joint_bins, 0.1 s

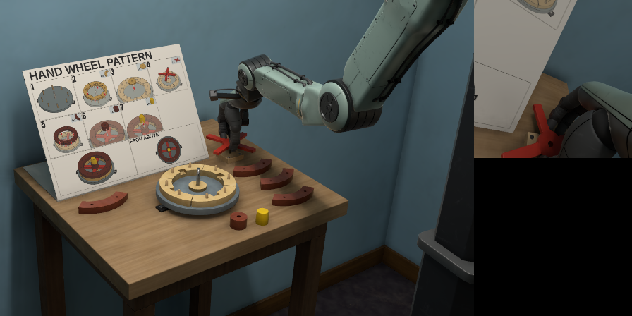R joints 1 23 64 -12 -52 20, 736 -26 50, 0 0 -100, 96 -29 0, 40, tips 20 27 148, 30 86 150, 9 86 149, -13 51 67. Torso joints 839. Base. Camera -702 858 854, 75 -48 -45, -51 -86 6

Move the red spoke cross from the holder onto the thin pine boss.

128 127 139 129 118 127 56 128 128 128 128 128 128 128 128 128 128 128 128 128 128 128 128
